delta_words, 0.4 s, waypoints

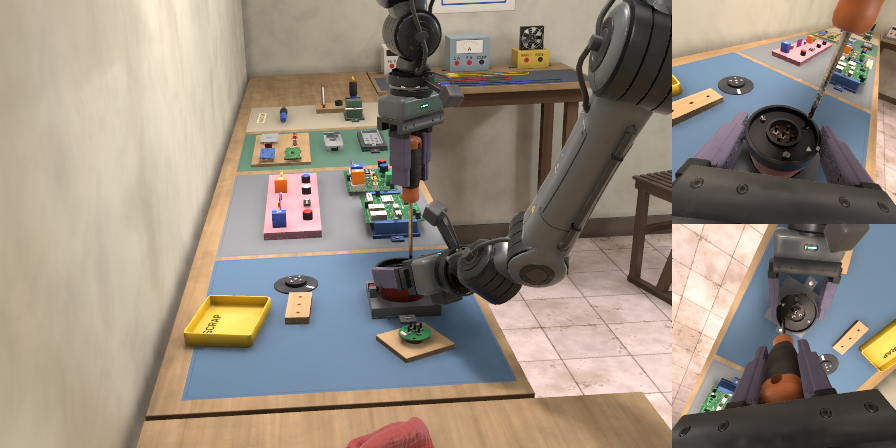R 99 344 1185, -2 100 1, -71 -1 -71, 33. L 87 486 1154, -48 32 82, 86 -1 51, 81. Base. Camera 544, -1 33 94, 100 4 0

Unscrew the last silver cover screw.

R up 5 away 1 cw 2 close 13 L right 0 tipaway 0 close 9 B500500500
